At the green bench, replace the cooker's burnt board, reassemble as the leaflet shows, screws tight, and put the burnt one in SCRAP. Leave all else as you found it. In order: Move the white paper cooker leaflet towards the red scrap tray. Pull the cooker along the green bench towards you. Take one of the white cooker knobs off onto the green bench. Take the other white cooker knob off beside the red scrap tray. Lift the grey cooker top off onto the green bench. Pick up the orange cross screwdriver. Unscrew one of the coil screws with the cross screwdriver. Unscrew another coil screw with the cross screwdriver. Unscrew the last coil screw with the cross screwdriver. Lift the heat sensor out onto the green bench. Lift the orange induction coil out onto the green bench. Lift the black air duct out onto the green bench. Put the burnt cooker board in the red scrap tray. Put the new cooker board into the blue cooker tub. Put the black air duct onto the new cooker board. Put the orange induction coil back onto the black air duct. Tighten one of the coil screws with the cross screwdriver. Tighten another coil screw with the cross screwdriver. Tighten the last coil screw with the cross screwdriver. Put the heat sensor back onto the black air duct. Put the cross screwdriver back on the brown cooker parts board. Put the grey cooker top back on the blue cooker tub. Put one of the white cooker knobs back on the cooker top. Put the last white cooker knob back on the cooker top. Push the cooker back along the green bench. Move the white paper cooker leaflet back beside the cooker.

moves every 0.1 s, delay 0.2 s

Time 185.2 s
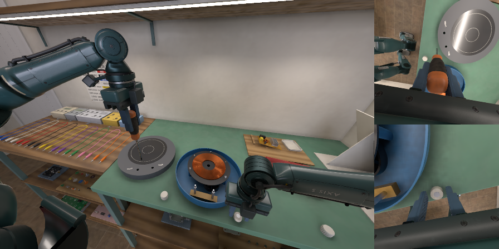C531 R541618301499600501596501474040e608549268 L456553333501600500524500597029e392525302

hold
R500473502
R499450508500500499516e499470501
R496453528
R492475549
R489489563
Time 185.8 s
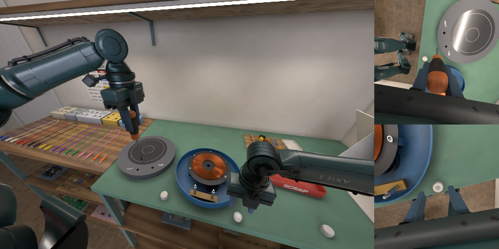C531 R540603305500600501596500474054e606541270 L456553333501600500524500597029e392526303

R489494566
R489496566
R490497561
R493498539
R497499516
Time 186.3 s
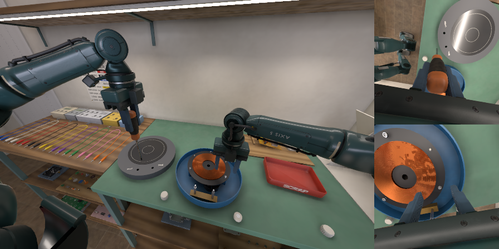C531 R535599335500600500596500474056e591541281 L456553333500600500524500597029e392525302

hold
hold
R501516500
R501530500
R501528500
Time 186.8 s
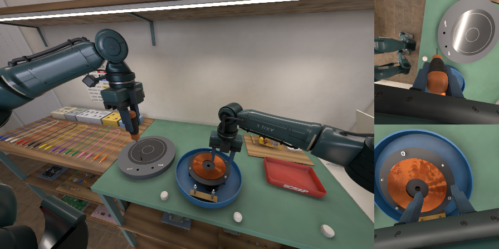C531 R534600342500600501596500474056e583542284 L456553333501600500524500597029e392525302

R500515500
R500506500
R500502500500500500460
R500500500500500500460
R500500500500500500460
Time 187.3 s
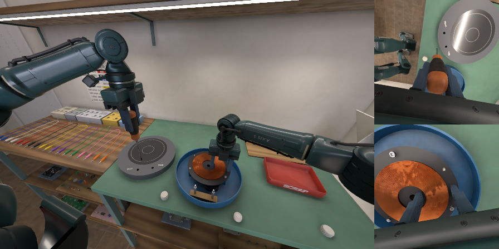C531 R534609342500600501596500474051e582547284 L456553333501600500524500597029e392525302

R500500500500500500490
R500500500500500500490
R500500500500500500490
R500498500
R500492500
R500486500
R500488500
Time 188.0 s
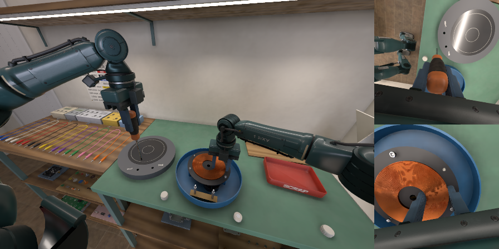C531 R534609342500600501596500474045e582547284 L456553333501600500524500597029e392525302

R500494500
R500497500
hold
hold
R500499500501500501500
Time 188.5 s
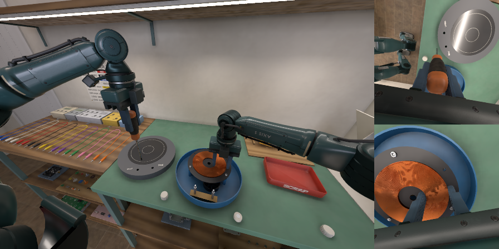C531 R534605342501600501596500474045e582545284 L456553333501600500524500597029e392525302

R501492500
R502479499
R513474490500500501500
R532482477
R548493467
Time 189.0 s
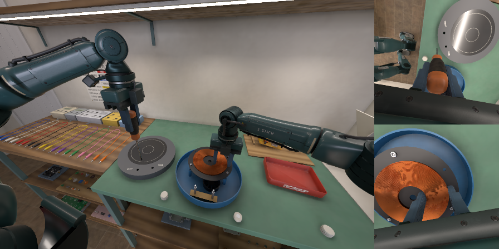C531 R535600341500600502597500474045e583543284 L456553333501600500524500597029e392525302

R553497463500499501500
R551498462
R551499462499499500500
R552499462499499500500
R553499462e537498450
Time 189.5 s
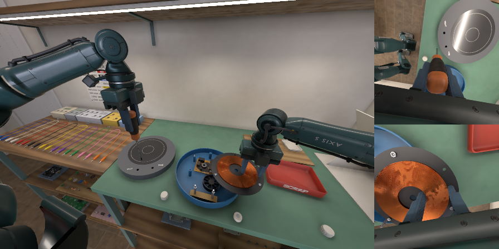C531 R562597322500600502597501475045e611540265 L456553333501600500524500597029e392526302

R548507465500499500500e530502453
R541522470e522509460
R528539479e515515471
R513550489
R502545497
